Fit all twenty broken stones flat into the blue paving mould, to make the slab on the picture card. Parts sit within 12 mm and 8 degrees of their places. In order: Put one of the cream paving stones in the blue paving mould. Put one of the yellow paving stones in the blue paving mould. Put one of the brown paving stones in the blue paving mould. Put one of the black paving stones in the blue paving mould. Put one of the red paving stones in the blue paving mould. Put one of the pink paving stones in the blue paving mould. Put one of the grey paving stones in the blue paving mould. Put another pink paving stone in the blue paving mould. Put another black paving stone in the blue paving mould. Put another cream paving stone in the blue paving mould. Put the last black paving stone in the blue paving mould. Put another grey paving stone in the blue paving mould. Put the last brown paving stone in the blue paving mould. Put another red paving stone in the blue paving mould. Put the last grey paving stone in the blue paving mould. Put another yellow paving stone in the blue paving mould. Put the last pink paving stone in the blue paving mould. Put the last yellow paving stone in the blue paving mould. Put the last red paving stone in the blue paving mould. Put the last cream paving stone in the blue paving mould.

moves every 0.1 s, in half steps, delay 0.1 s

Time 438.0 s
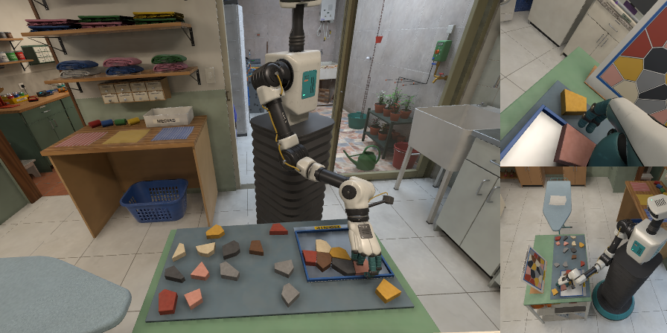C530 R578652367500600500506500400055t515512624i524582626m506582625r490540563l479540557e538609462

R455462488500488500500i500502500
R431480481502480501500m500501500r500500502l500500502
R407494475502472501500
R393496471500468500500
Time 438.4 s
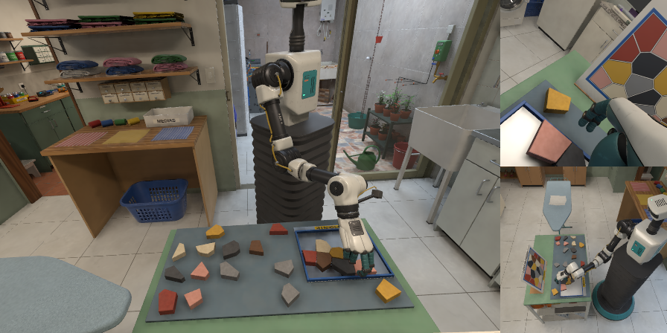C530 R565648363500600500520500402058t514510624i524583626m506584625r490540566l478540559e524611457

R387496469500468500500l501499500
R385496468500466500500
R387496469500466500500
R385496468501466498500
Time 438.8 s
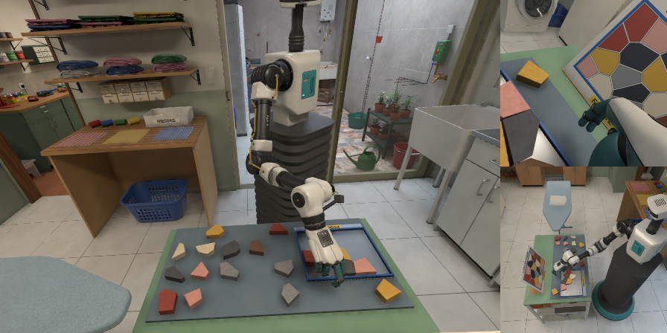C530 R541648355499600500543501410058t514510624i524584626m506584625r491540566l479539559e497606450

R395502470501468498500
R408508473498472499500
R431512481498480499500
R454510489500488500500
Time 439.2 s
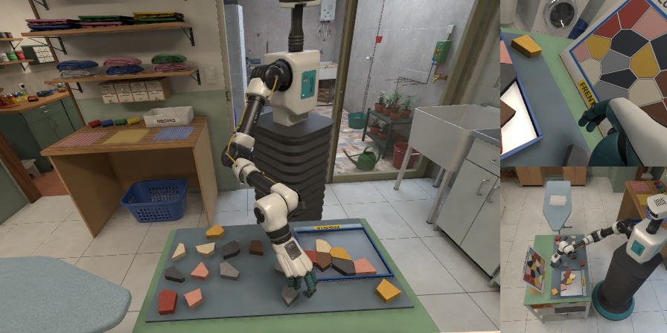C530 R521650350500600500560500420058t514510624i524584626m506584625r491540566l479539559e480596444

R479506496500494500500
hold
hold
R501496503
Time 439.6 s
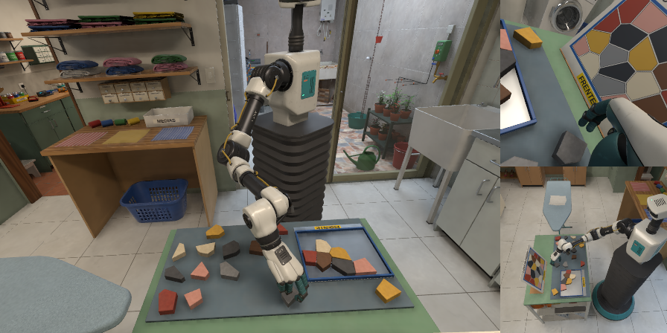C530 R519651349500600500562500422058t514510624i524584626m506584625r491540566l479539559e479595443

hold
R499500502
R501510503
R502520501500498500500
R502524501
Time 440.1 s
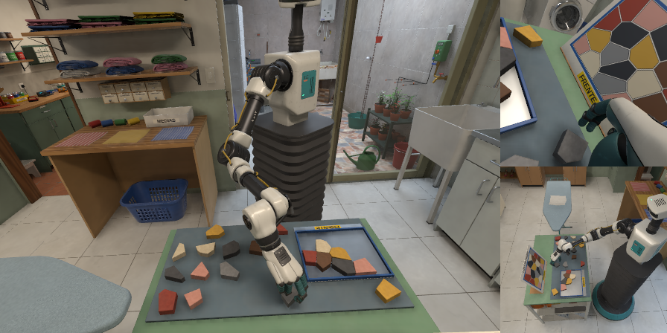C530 R518653349500600500563500422058t514510624i524584626m506584625r491540566l479539559e480595443

R502522501
R503516502
R501510503t501506500i500494500m500494500
R501504503t501512500i500488500m500488500
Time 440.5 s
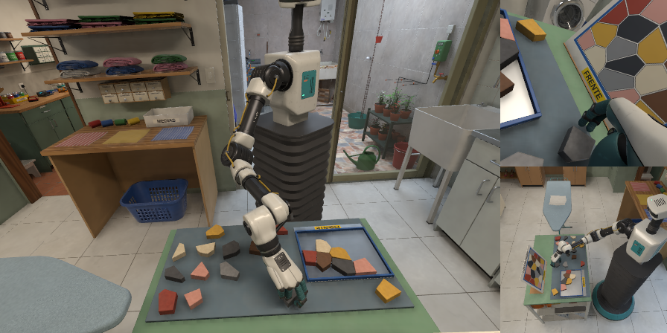C530 R518657349500600500563500422057t515511624i524583626m506583625r491540566l479539559e482597443

R501502503i500488500m500488500
Rt500510500i500494500m500493500
Rt500501499i500499499m500499499
Rt500506499i499497499m500498499r500500498l500501499
Rt501511498i499494499m500495498r500500497l500500497
Rt501513498i499493499m500494498
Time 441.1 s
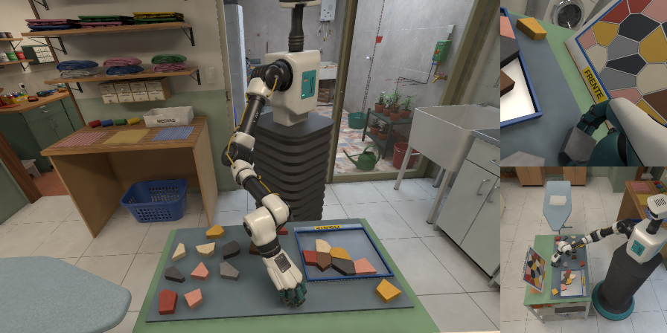C530 R518658349500600500563500422042t515518624i524574625m506575625r491540565l479539559e483597443

Rt501513498i499492499m500493498r500500497l501500497
Rr499500497
R503498502l501501498
Rt502510498m499496500r500500497l500500498
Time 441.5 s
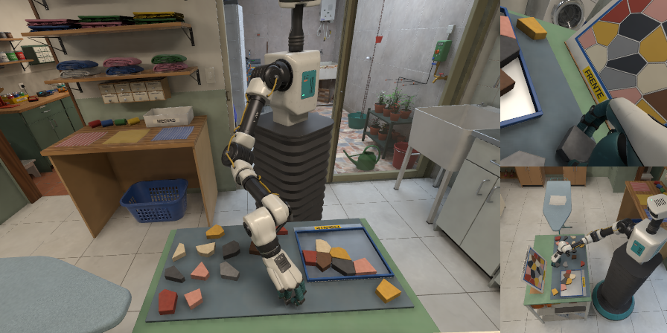C530 R518658349500600500563500422037t515520624i523573625m507572624r490540561l479539555e483597443

Rt502508499i500494499m499498500l500500498
Rt502510499i500493499m500497500r500501497l500500498
Rt502509499i500494499m500498500r500501497l500501498
hold
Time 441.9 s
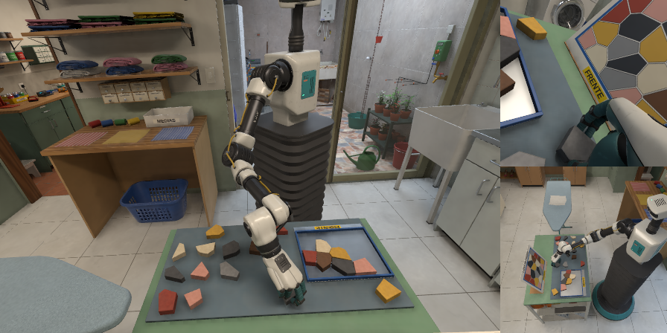C530 R518658349500600500563500422037t515520624i524573625m506571625r490541558l479540552e483597443

R502486501t502511498i499493499m500497499r500501498l500501499
R502470501t502513498m500496499l500501499
R503452502500504500500t501511498m500497499r499501499
R506444506500512500500t501509498i500494499m500498499r499501499
